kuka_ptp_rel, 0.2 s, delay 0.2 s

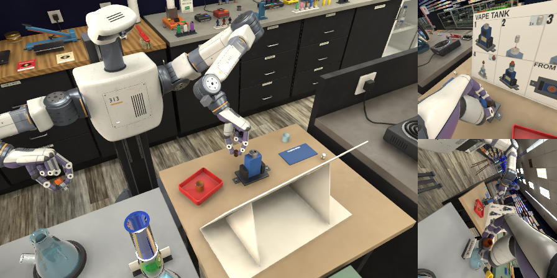R joints 83 89 -58 119 134 -65 -69, 421 -280 175, 45 22 -87, -6 98 21, 23, tips 16 28 125, 23 66 125, 6 66 125, -10 43 56, -22 42 51. L joints -36 132 47 127 73 -73 133, 521 227 127, 31 -25 -92, -64 -77 -1, 2, tips 15 -35 124, 16 -59 125, 7 -45 63, -10 -43 55, -22 -42 51. Torso joints 558. Base. Camera 1081 -159 743, -68 35 -64, 49 87 -4

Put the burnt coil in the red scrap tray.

R: GRIP(8.3)
L: PTP_REL {A1 -1.01, A2 -1.29, A3 0.42, A4 1.04, A5 -0.98, A6 5.59, A7 -5.51}
L: GRIP(0.0)
